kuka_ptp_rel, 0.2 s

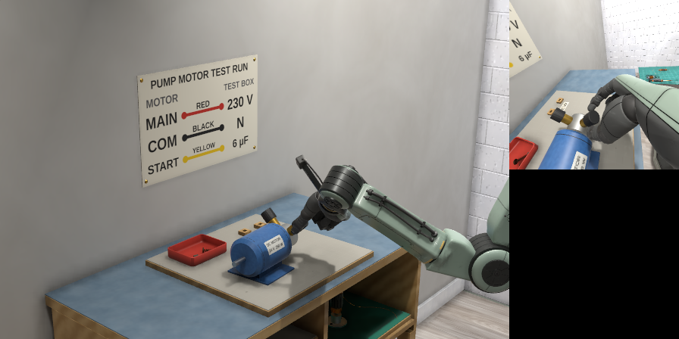R joints -23 14 110 -55 -104 120, 627 17 119, 70 -14 -71, -25 -97 -6, 16, tips 11 31 149, 30 79 150, 8 54 84, -14 50 75. Torso joints 609. Base. Camera 38 1484 751, 42 -86 -30, -90 -44 0

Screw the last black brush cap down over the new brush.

GRIP(3.8)
SET_thumb({thumb_x -3.3, thumb_y 5.9, thumb_z -0.8})
SET_index({index_x 3.9, index_y -5.7, index_z -0.8})
